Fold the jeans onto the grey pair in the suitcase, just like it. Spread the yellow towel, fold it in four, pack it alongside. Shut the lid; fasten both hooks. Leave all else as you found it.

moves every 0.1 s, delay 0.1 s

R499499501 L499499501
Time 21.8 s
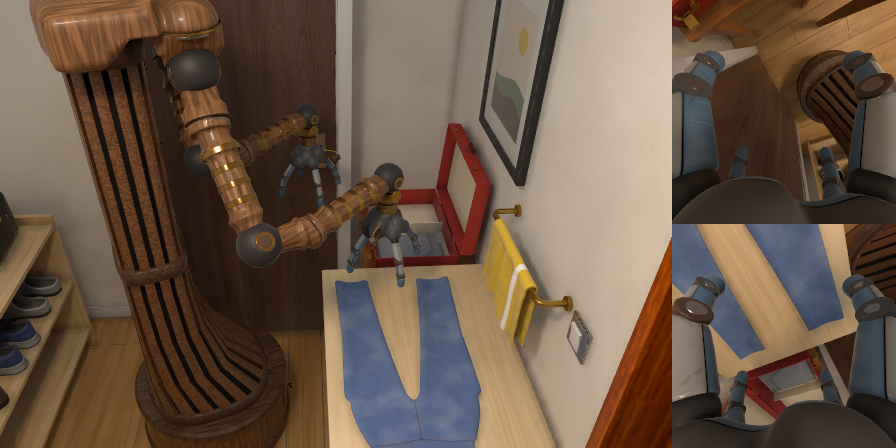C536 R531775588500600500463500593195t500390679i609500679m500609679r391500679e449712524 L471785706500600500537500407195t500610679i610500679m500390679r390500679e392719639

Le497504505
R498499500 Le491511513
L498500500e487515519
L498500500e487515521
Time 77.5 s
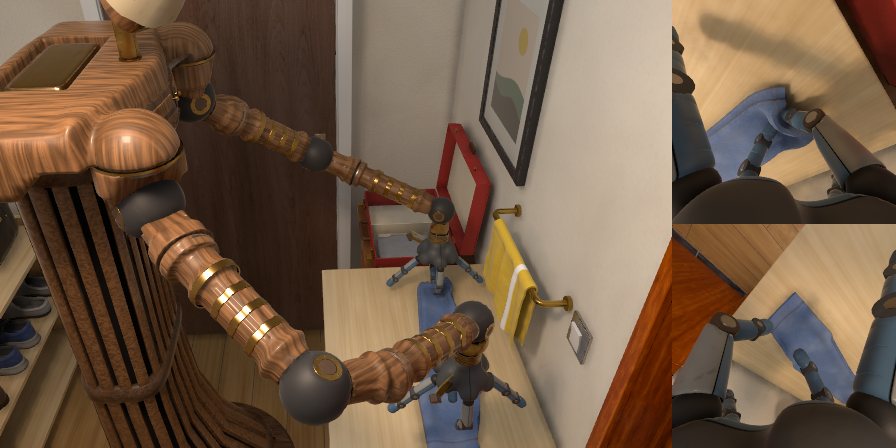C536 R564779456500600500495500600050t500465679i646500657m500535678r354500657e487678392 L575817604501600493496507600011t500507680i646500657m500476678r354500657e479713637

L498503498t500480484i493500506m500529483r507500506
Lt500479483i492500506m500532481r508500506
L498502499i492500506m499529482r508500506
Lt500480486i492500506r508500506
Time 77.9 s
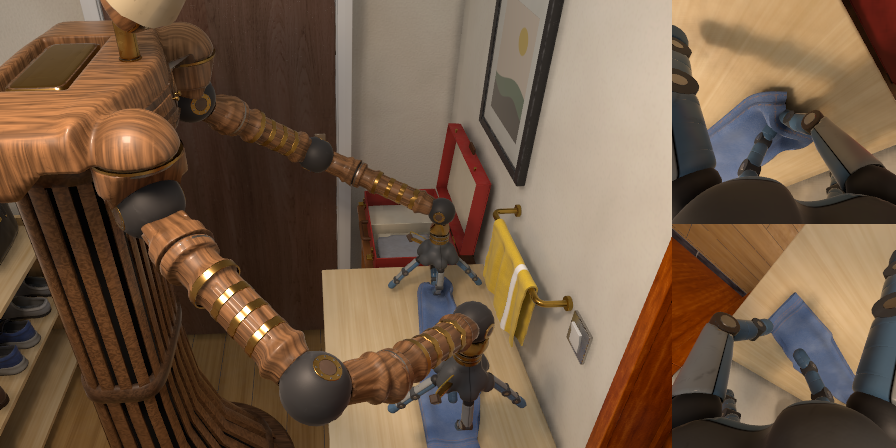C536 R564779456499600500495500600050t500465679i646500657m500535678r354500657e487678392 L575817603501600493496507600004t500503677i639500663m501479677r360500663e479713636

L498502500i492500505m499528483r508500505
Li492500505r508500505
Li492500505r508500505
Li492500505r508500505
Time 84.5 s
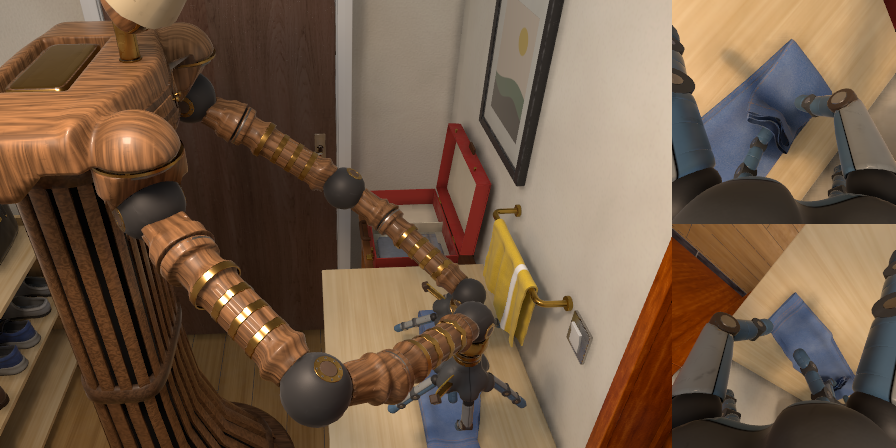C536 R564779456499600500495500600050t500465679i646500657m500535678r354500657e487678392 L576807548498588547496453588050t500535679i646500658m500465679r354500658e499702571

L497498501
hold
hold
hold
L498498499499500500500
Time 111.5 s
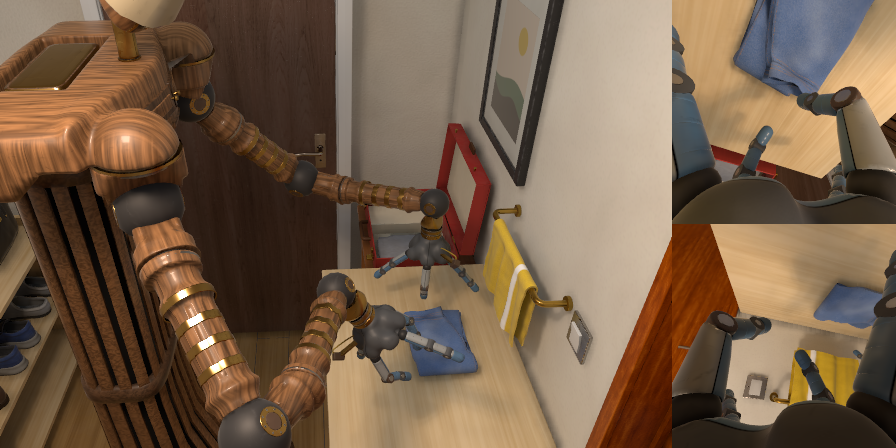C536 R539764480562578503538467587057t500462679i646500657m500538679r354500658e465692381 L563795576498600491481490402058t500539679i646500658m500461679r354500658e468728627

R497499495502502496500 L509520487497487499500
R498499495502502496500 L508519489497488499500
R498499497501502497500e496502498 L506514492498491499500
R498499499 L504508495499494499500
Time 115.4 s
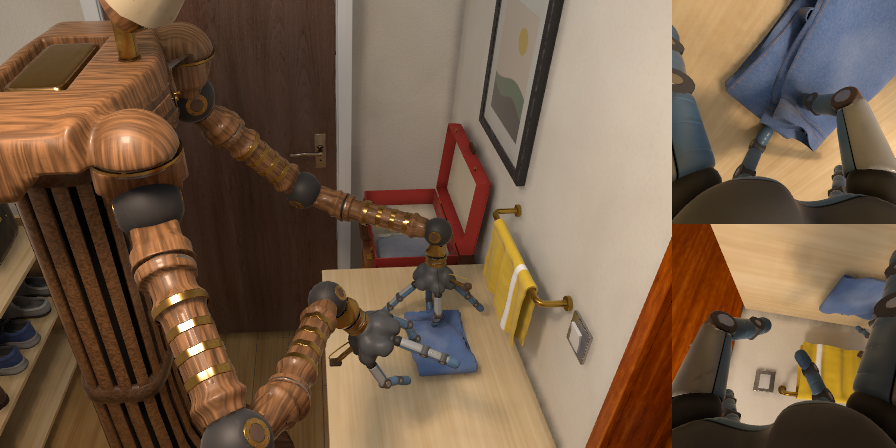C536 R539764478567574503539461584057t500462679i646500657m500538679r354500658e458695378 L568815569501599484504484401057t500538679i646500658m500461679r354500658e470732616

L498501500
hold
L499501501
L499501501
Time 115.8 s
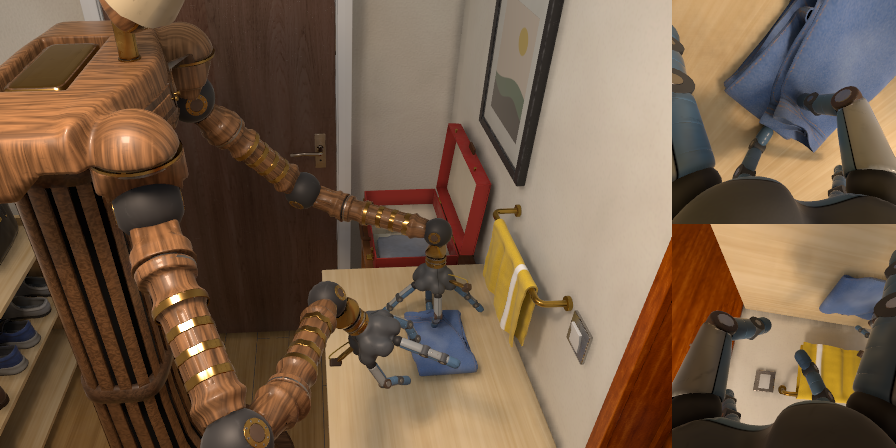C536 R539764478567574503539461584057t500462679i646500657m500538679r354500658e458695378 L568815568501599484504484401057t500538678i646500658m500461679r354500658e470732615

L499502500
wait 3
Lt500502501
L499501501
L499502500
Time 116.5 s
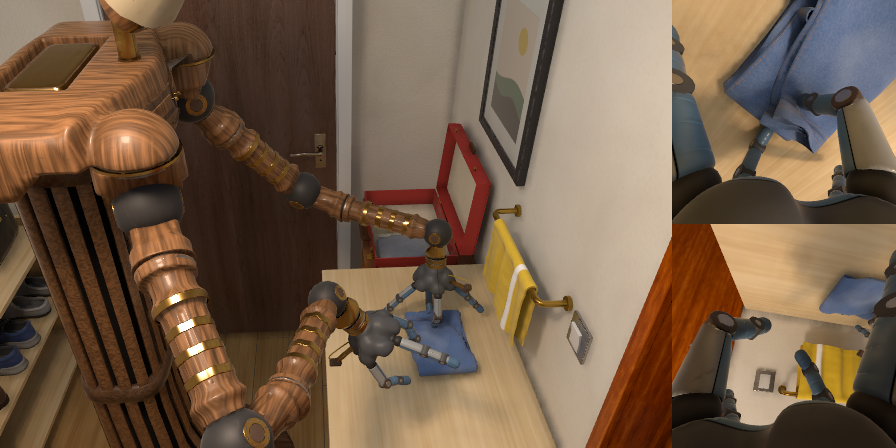C536 R539764478567574503539461584057t500462679i646500657m500538679r354500658e458695378 L568816568501599484504484401057t500538678i646500658m500461679r354500658e470732615

hold
hold
L499502501
Lt500502502
L498502500t500503502
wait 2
L499503501
hold
Lt500504501m500499501
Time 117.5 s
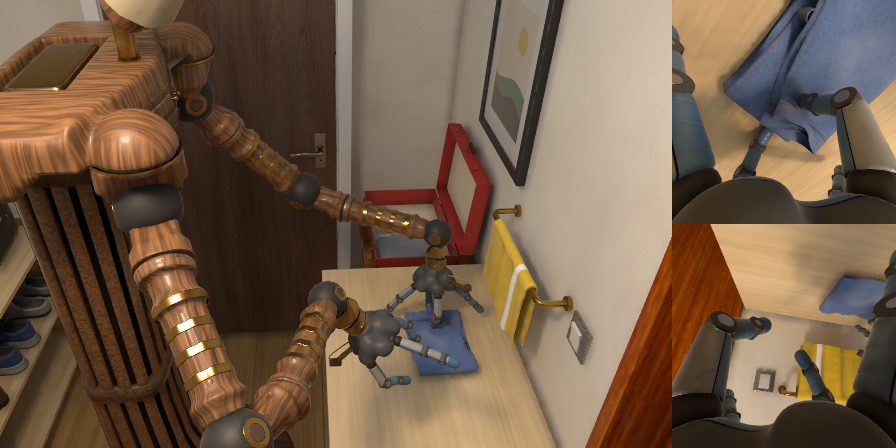C536 R539764478567574503539461584057t500462679i646500657m500538679r354500658e458695378 L568816568501599484504484401056t500538679i646500658m500462678r354500658e470732615

hold
L498503500t500496500m500504500
L498503498
Lt500495500m500504500
L499503499t500496500m500504500
L499503499t500501500m500505500
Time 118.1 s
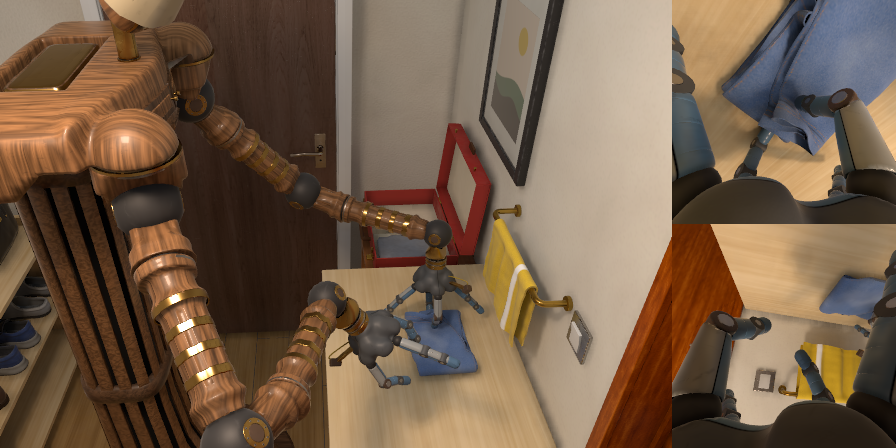C536 R539764477567574503539461584057t500462679i646500657m500538679r354500658e458695378 L568816568501599484504484401049t500534678i646500658m500465679r354500658e470732615

L499503499m500505500
L498503499m500505500
L498503498m500505500
L499503497t500503501m500506499
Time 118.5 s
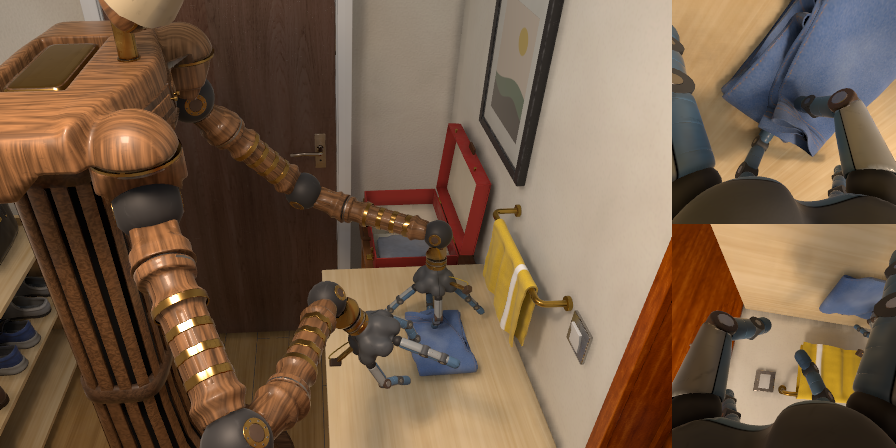C536 R539764478567574503539461584057t500462679i646500657m500538679r354500658e458695378 L568816567501599484504484401045t500533678i646500658m500468679r354500658e470732614

L499503497m500506499
L498503497m500506500
L498503497m500506500
L498503497m500506500
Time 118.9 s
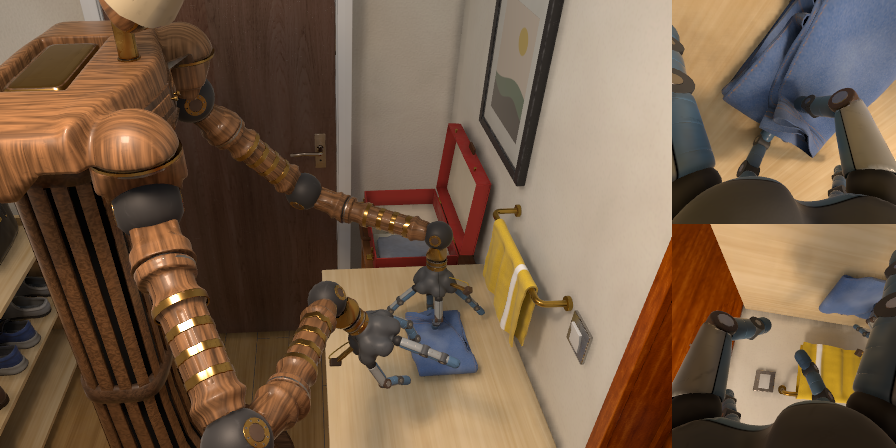C536 R539764478567574503539461584057t500462679i646500657m500538679r354500658e458695379 L568816566501599484504484401041t500533677i646500658m500472679r354500658e470732614

L498503497m500507499
L498503497t500503502m500508499
L498503497m500508499
L498503497m500508499
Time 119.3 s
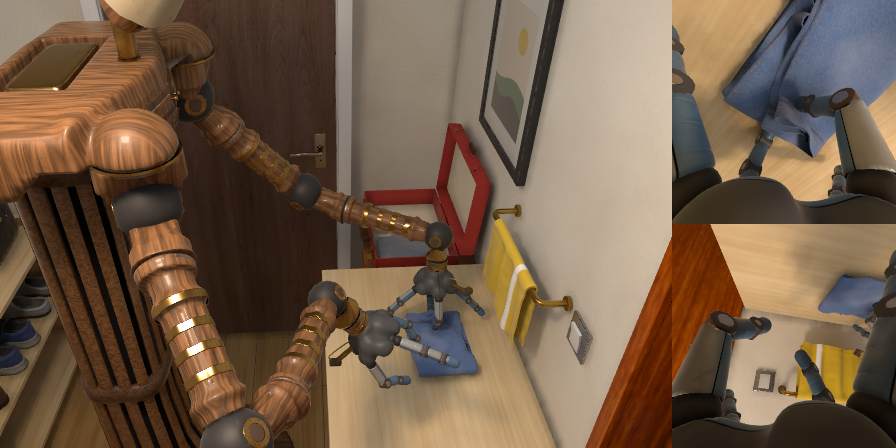C536 R539764478567574503539461584057t500462679i646500657m500538679r354500658e458695378 L568816565501599484504484401037t500533677i646500658m500477680r354500658e471732613

L498503496m500509498
Lm500509498
L498503497m500509498
Lt500501501m500506497
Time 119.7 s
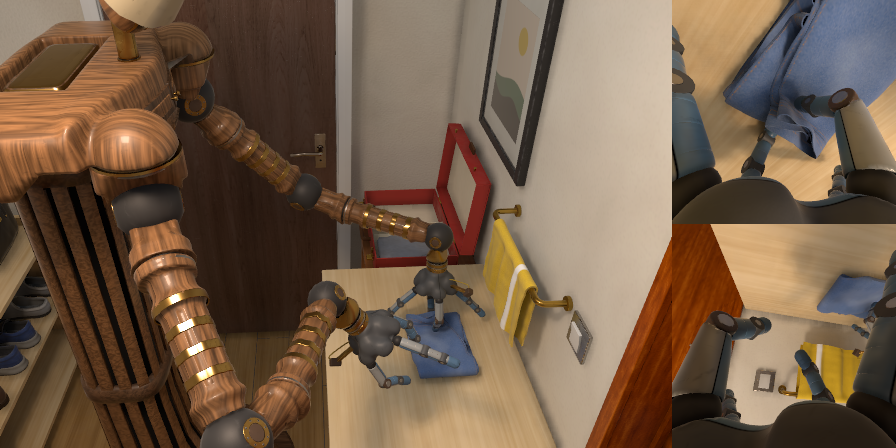C536 R539764478567574503539461584057t500462679i646500657m500538679r354500658e458695378 L568816564501599484504484401032t500534678i646500658m500482681r354500658e471732613

Lt500493497i497500503m500517490r503500503
Lt500484494i492500506m500528482r507500506
Lt500480490m500534476r508500506
L498503500t500481491i492500506r508500506
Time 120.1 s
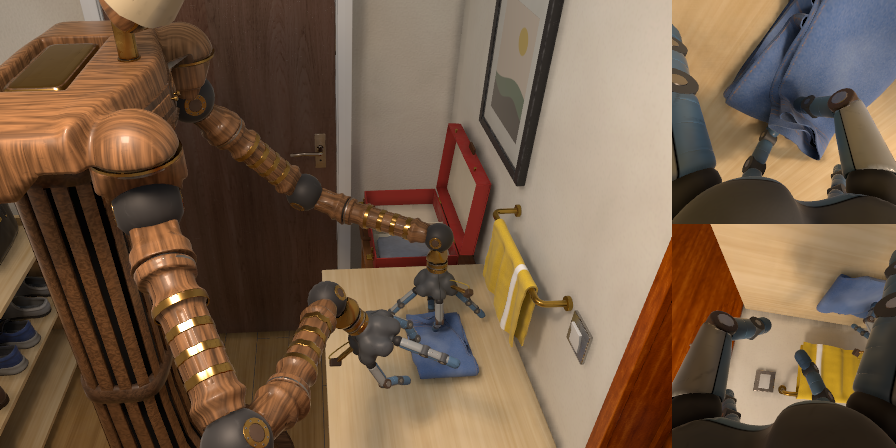C536 R539764478567574503539461584057t500462679i646500657m500538679r354500658e458695378 L568816563501599484504484401023t500531677i643500660m500488678r357500660e471732613

Li492500506m501524482r508500506
Lt500484492i492500505r508500505
Li492500505r508500505
Li492500505r508500505
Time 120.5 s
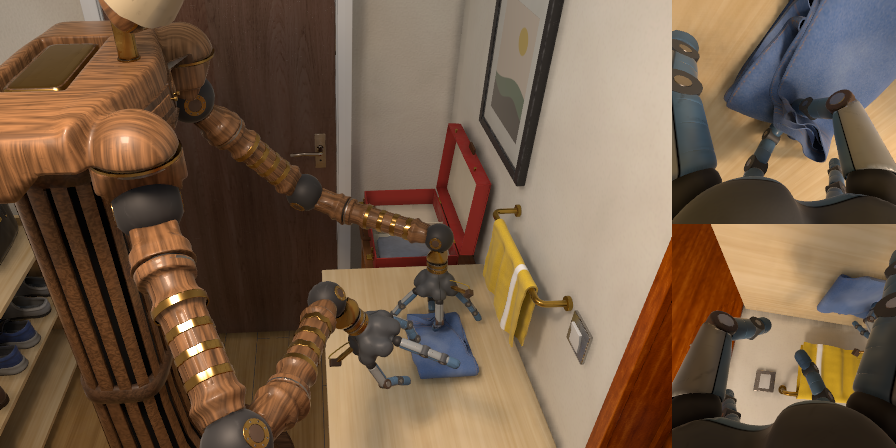C536 R539764477567574503539461584057t500462679i646500657m500538679r354500658e458695378 L568816563501599483504483401014t500529676i632500668m499495675r367500668e471732613

Li492500505r508500505
Li491500505r509500505
Li492500504r509500504
Li494500503r507500503
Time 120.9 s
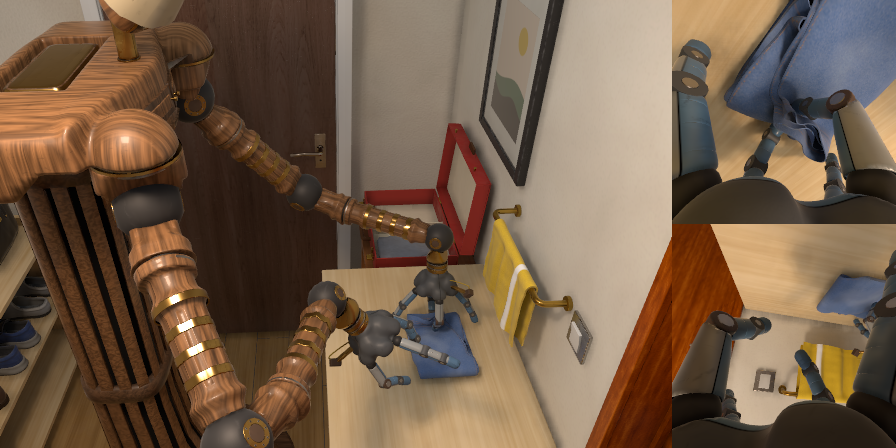C536 R539764477567574503539461584057t500462679i646500657m500538679r354500658e458695378 L568816563501599483504483401014t500529676i622500674m499495675r377500674e471732613

Li496500502
hold
hold
L498501501
L498497501
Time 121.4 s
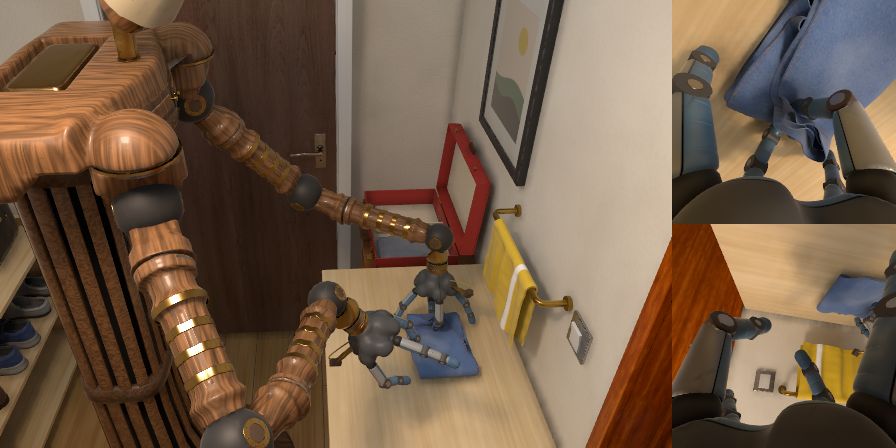C536 R539764478567574503539461584057t500462679i646500657m500538679r354500658e458695378 L568816563501599483504483401014t500529676i616500677m499495675r384500676e471732613

L497493501
L497490500
L498488500502499501500
L498487500
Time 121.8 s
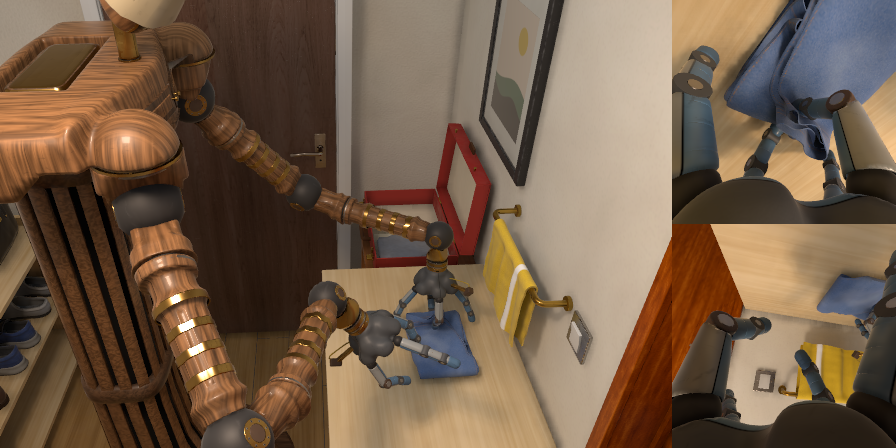C536 R539765478567574503539461584057t500462679i646500657m500538679r354500658e458695378 L568813563501599484504484401013t500529676i616500677m500495674r384500677e470732613

L498486499501500500500
L498486499
L498487500
L498489500501500500500
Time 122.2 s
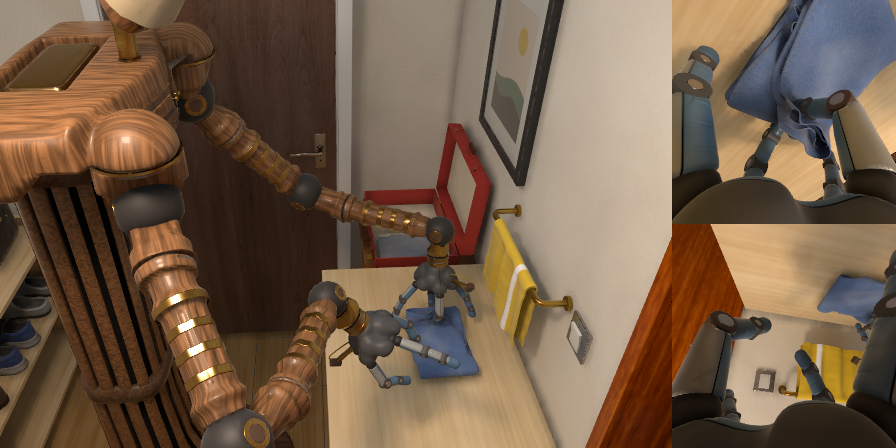C536 R539764477567574503539461584057t500462679i646500657m500538679r354500658e458695378 L567808562501599486505486401013t500529676i616500677m500496674r384500677e471731613

L498492500
L499494499
L499496500
hold
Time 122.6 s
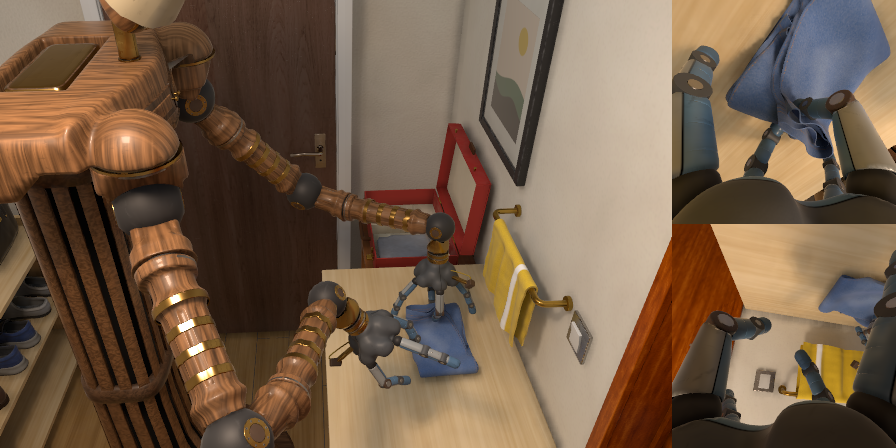C536 R539764478567574503539461584057t500462679i646500657m500538679r354500658e458695378 L567804562501599487505487401013t500529676i616500677m500496674r384500677e471731614

hold
hold
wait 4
L499494499
L499489496
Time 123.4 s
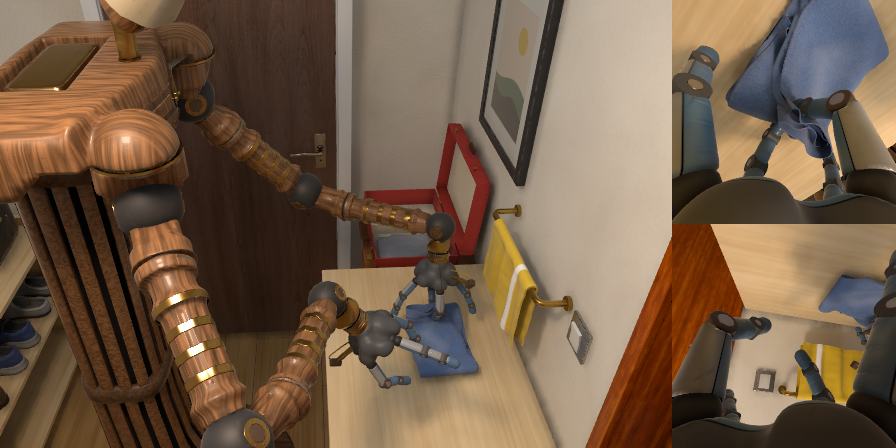C536 R539764478567574503539461584057t500462679i646500657m500538679r354500658e458695378 L567804562500599487505487401013t500529676i616500677m500496674r384500677e471731614

L498484492e508493501
L498481490500501500500e508493501
L498478491
L497478491
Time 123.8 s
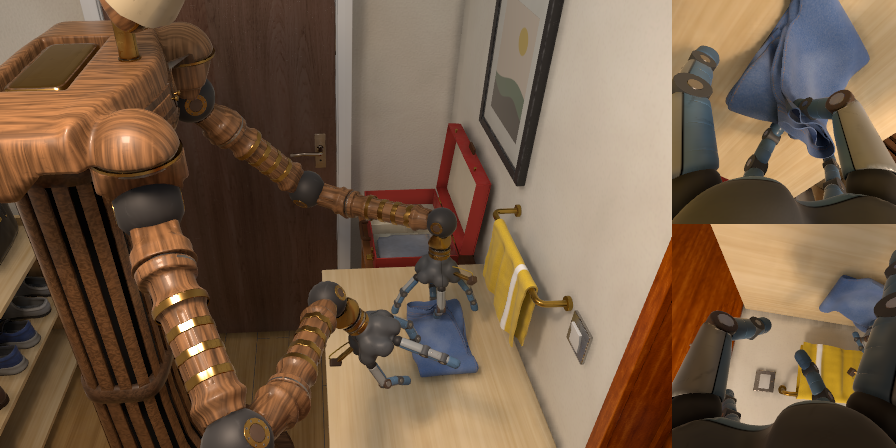C536 R539765478567574503539461584057t500462679i646500657m500538679r354500658e458695378 L567797558501599487504487401013t500529676i616500677m500496674r384500677e473730614

L497477492499500500500
L497477492
L496477494499501500500
L496476495
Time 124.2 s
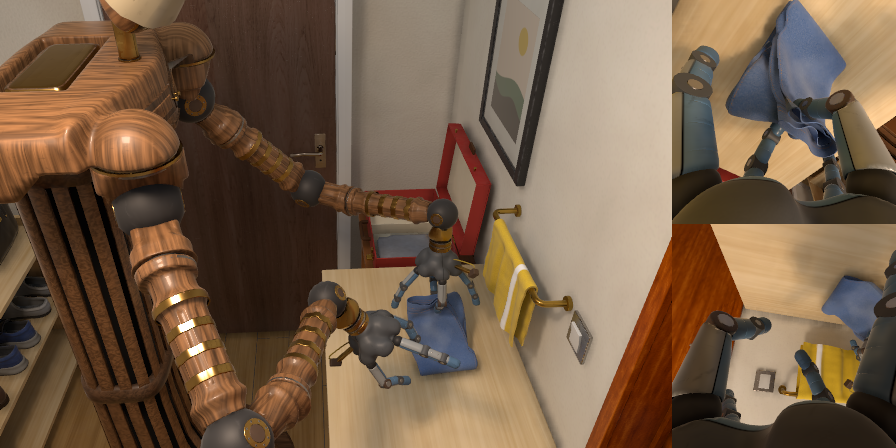C536 R539764478567574503539461584057t500462679i646500657m500538679r354500658e458695378 L566787554501599486504486401013t500529676i616500677m500496674r384500677e474729614

L496476496501502500500e509491502
L495477496501503500500e511489502
L495477497501503500500
L495476498501503500500
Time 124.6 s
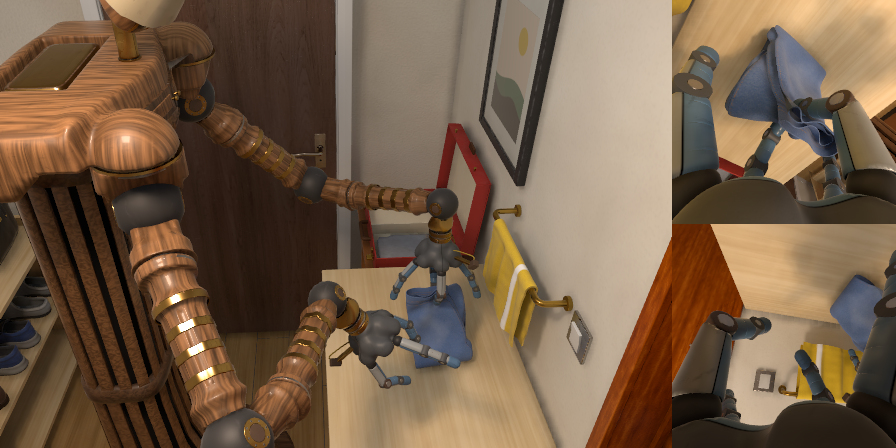C536 R539764478567574503539461584057t500462679i646500657m500538679r354500658e458695378 L565777551501599487501487401013t500529676i616500677m499496674r384500677e476727615

L494475498501503500500
L493476498501503501500
L493477499501503500500
L493477501501504500500e508491506
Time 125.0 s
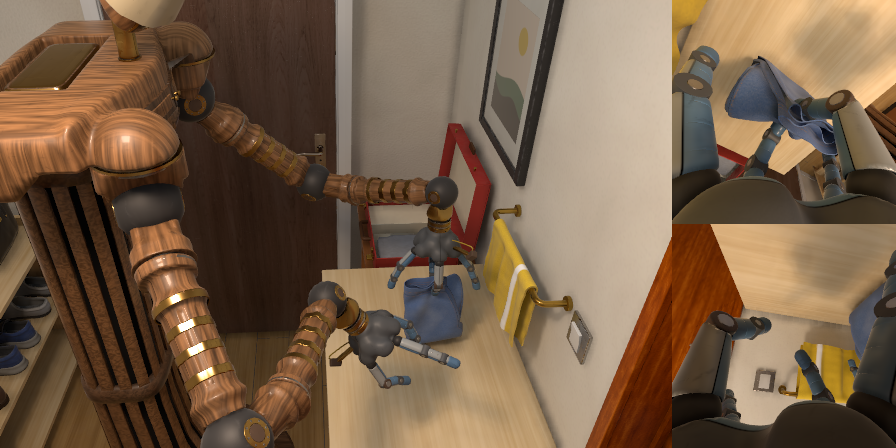C536 R539764478567574503539461584057t500462679i646500657m500538679r354500658e458695378 L562767550500599489496489401013t500529676i616500677m499496674r384500677e478724615

L492477506501506500500e509487514
L492479511501507500500e508484519
L492481515501507500500e507482523
L492483517501506500500e506481525
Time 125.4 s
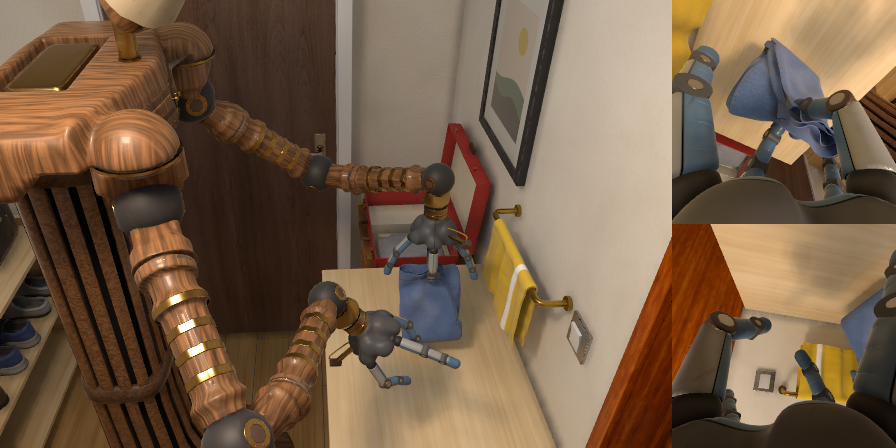C536 R539764478567574503539461584057t500462679i646500657m500538679r354500658e458695378 L559758553501600492487492401013t500529676i616500677m499496674r384500677e481720620

L492486517500505500500m501521484e505481524
L493488515500505501500e504481522
L495491512500504501500e504484517
L496494509500502500500e503488512
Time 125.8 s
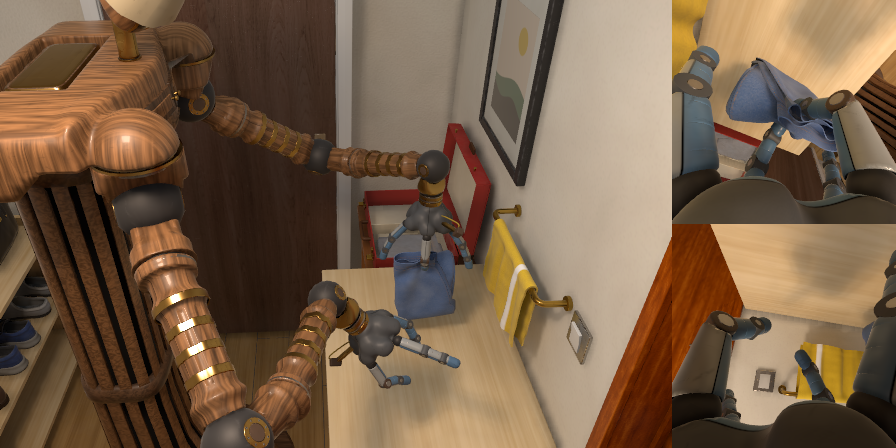C536 R539764478567574503539461584057t500462679i646500657m500538679r354500658e458695378 L557753560500600493479493402013t500529676i616500677m498496674r384500677e482712631

L497496505500501500500
hold
hold
hold
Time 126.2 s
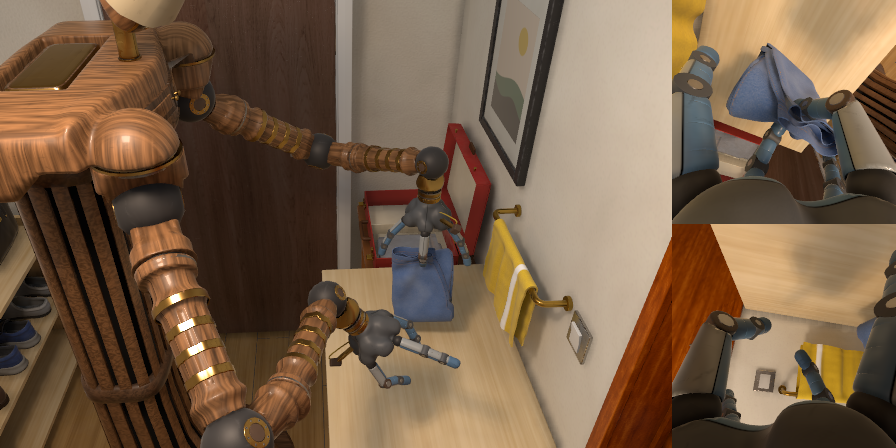C536 R539764478567574503539461584057t500462679i646500657m500538679r354500658e458695378 L556752561500600493478493403012t500529676i616500677m498496674r384500677e482710635

hold
L499499501
hold
hold
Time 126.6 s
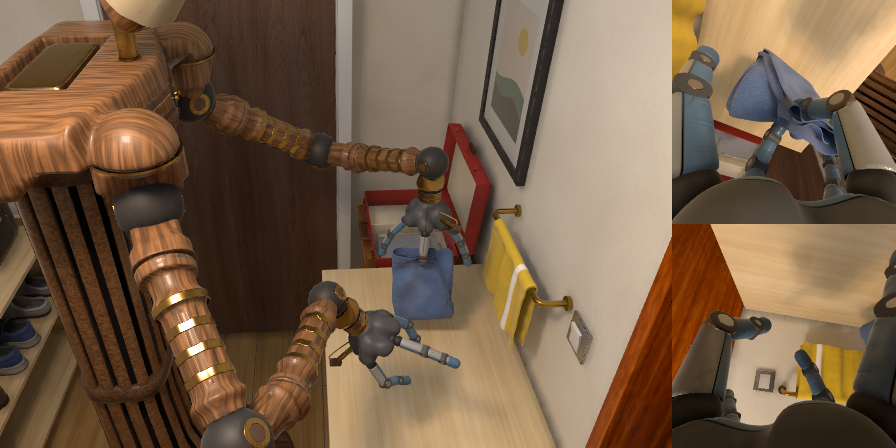C536 R539764478567574503539461584057t500462679i646500657m500538679r354500658e458695378 L556752561500600493478493403012t500529676i616500677m498496674r384500677e482710635

hold
hold
hold
hold
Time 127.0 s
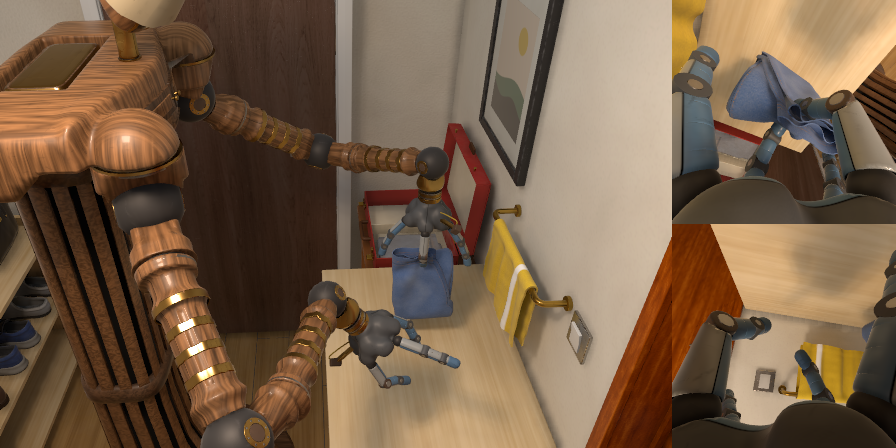C536 R539764478567574503539461584057t500462679i646500657m500538679r354500658e458695378 L556752561500600493478493403012t500529676i616500677m498496674r384500677e482710635

hold
hold
hold
hold
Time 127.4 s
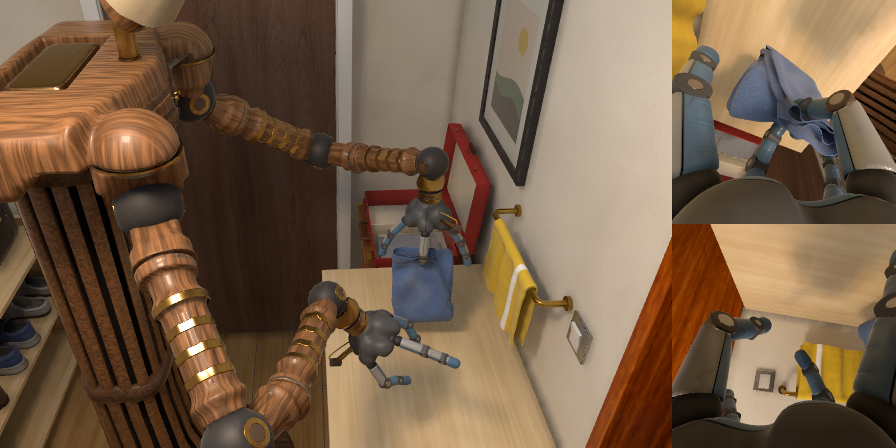C536 R539764478567574503539461584057t500462679i646500657m500538679r354500658e458695378 L556752561500600493478493403012t500529676i616500677m498496674r384500677e482710635

L497498508500503500500e502491510
L496497516500506500500e501482521
L494497525500509499500e498476530
L493497532500511499500e493478532
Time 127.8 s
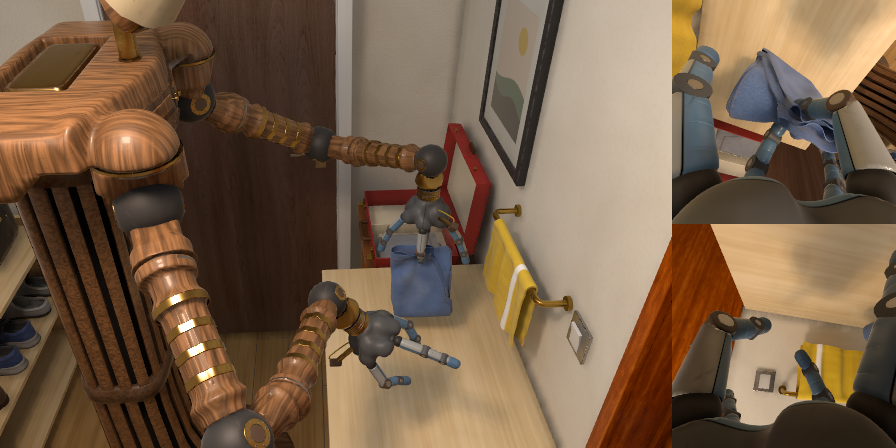C536 R539764477567574503539461584057t500462679i646500657m500538679r354500658e458695378 L555752565500600494472494404012t500529676i616500677m498496674r384500677e482706640

L492497535500512500500e489487527
L493497535500512500500e487493522
L493498534500512500500e486495520
L493498534500513500500e486494519
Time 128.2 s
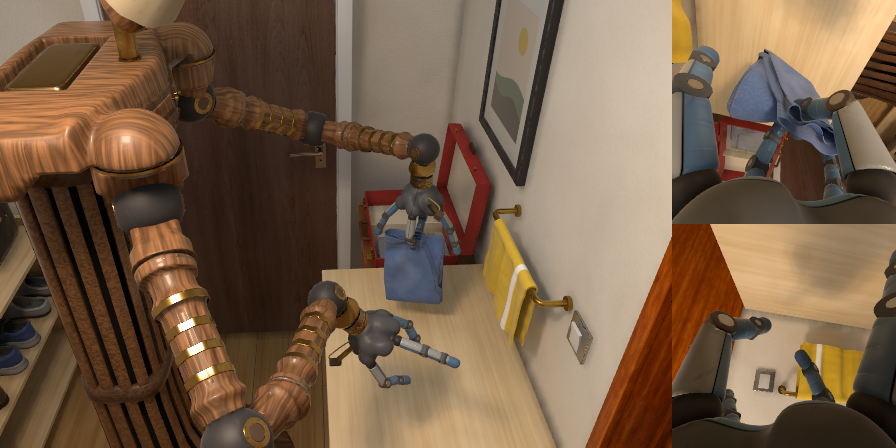C536 R539764478567574503539461584057t500462679i646500657m500538679r354500658e458695378 L553751581500600494455495411012t500529676i616500677m497496674r384500677e477700653

L494498534501513500500e487493518
L495497533501512499500e488492517
L495497533501512499500e487492517
L494498534501512500500e487492516
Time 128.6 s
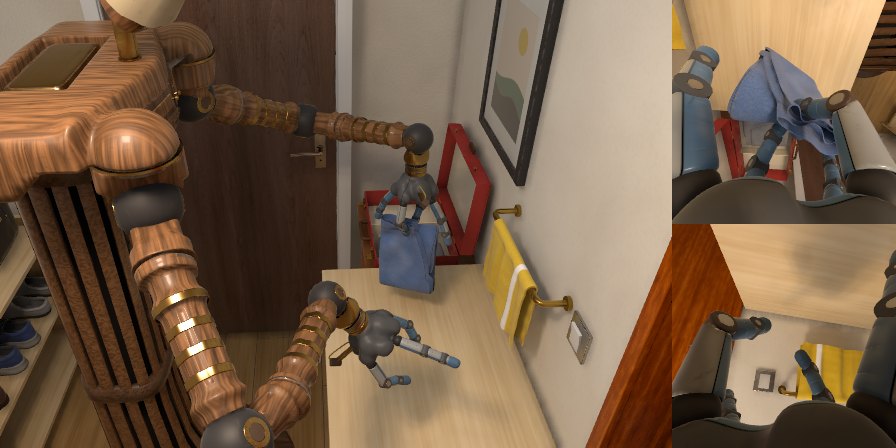C536 R539764478567574503539461584057t500462679i646500657m500538679r354500658e458695378 L551751596500600495438496422012t500529676i616500677m497497674r384500677e470697662

L495498534501512500500e488492515
L497498534501512500500e488491515
L497499533500511500500e489491513
L497499533500511500500e489492512
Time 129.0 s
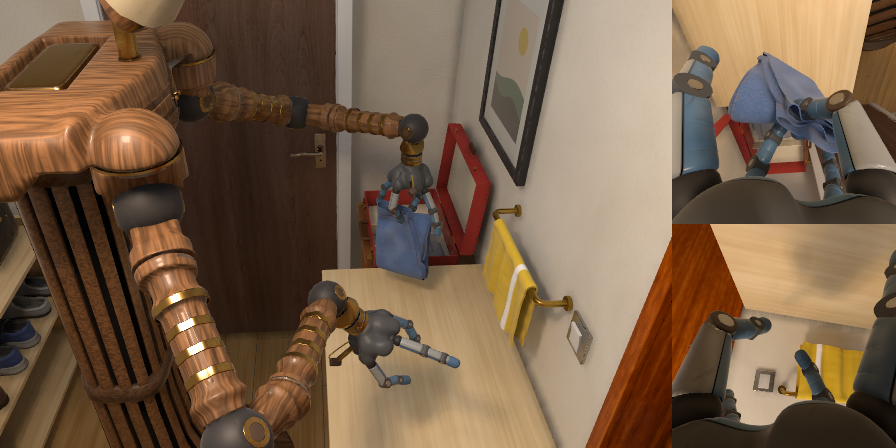C536 R539764478567574503539461584057t500462679i646500657m500538679r354500658e458695378 L549751611500600496424498435012t500529676i616500677m496497673r384500677e463694669

L497498534501511500500e490491512
L497498534501510500500e490491511
L498498533501510500500e490491510
L498498533501511500500e491491510
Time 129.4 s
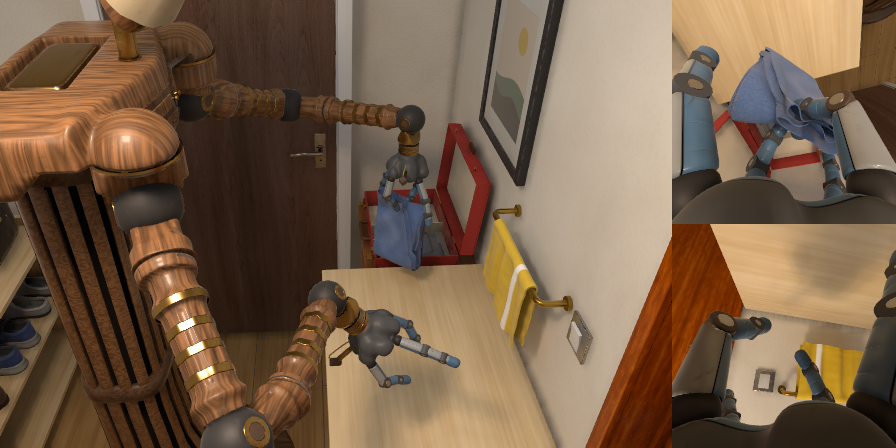C536 R539764478567574503539461584057t500462679i646500657m500538679r354500658e458695378 L548751626500600497415498448012t500529676i616500677m496497673r384500677e457690675

L497499533501511500500e492491509
L497499533501510500500e492492508
L498499533501510500500e492491508
L498499533501510500500e493491507
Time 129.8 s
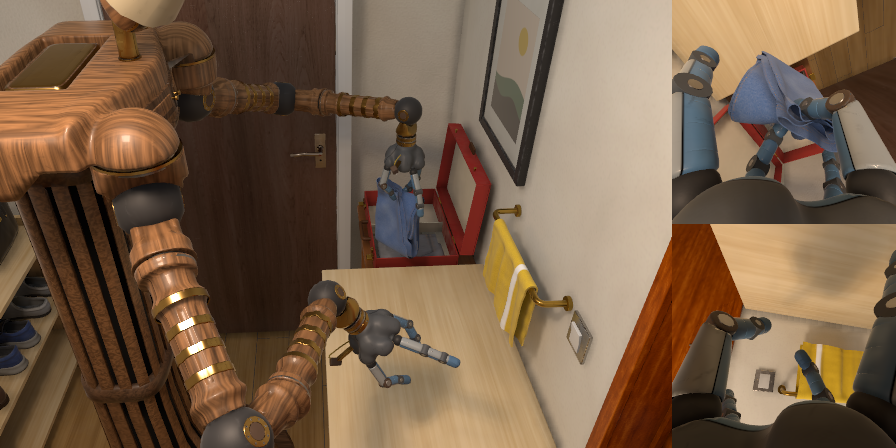C536 R539764478567574503539461584057t500462679i646500657m500538679r354500658e458695378 L548751641499600498407499463011t500529676i616500677m495497673r384500677e452687680

L498499533500510500500e493491507
L498499533500511500500
L499499533501511500500
L499498533501510499500
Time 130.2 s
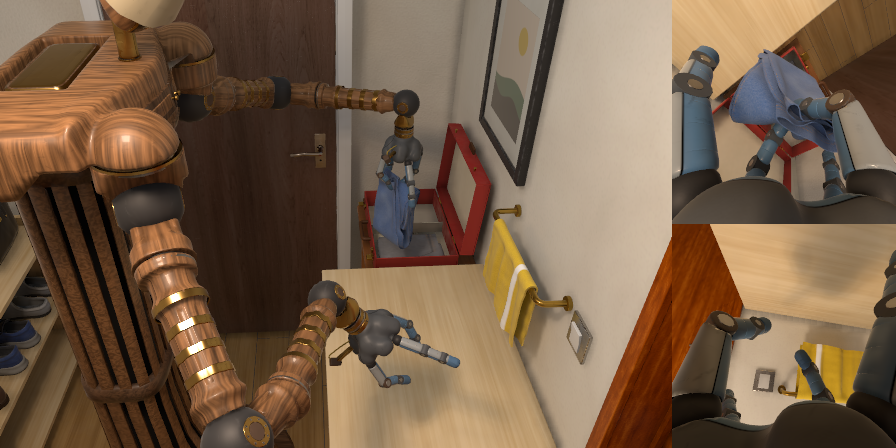C536 R539764478567574503539462584057t500462679i646500657m500538679r354500658e458695378 L548752656499600499402499479011t500529676i616500677m495497673r384500677e447683684

L499499530501509499500
L498499526501508500500e499492503
L498498519501506500500e502493502
L499498512501504500500e502495501
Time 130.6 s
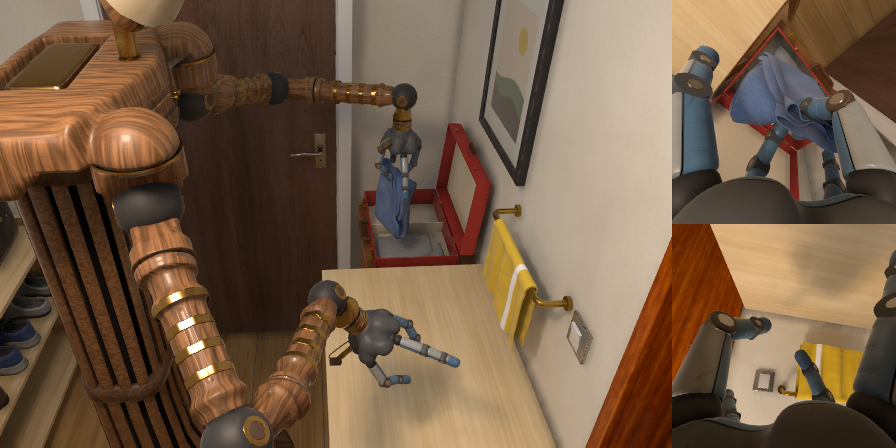C536 R539764478567574503539462584057t500462679i646500657m500538679r354500658e458695378 L548752669499600499400499492011t500529676i616500677m495498673r384500677e445681686

L499498505
L499498501501501500500
hold
hold
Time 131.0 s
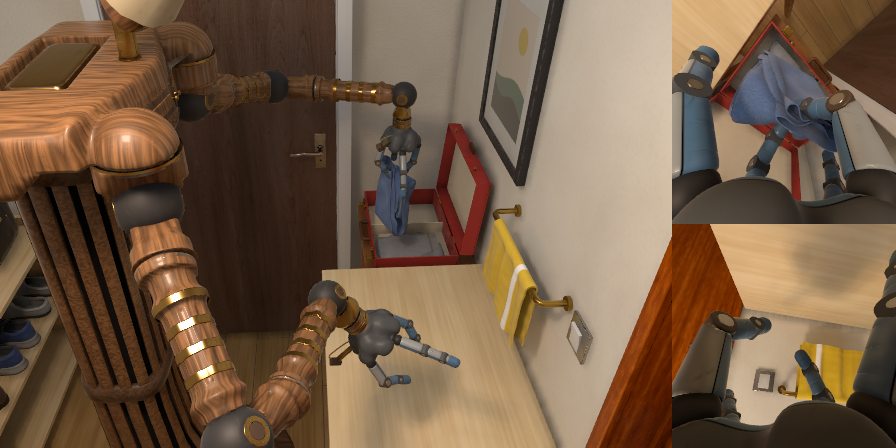C536 R539764478567574503539462584057t500462679i646500657m500538679r354500658e458695378 L548752672499600500400499495011t500529676i616500677m495498673r384500677e444679686

hold
hold
L498498498
L498498497
